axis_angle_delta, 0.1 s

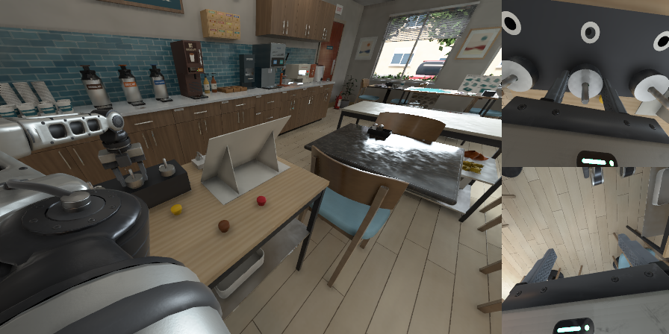R 312 -257 445, 0 0 -100, 0 100 0, 110. L 114 694 124, 0 0 -100, 99 -15 0, 55. Base. Head 48 32. Camera 100 66 478, 57 63 -54, 74 -67 0

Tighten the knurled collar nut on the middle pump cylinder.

right position: 0.0 0.0 0.0
left position: -0.1 0.1 0.0; rotation: 0.00 0.00 -1.00 21.3; gripper: 4.4
base: 0.0 0.0 0.0
head: -0.1 0.0
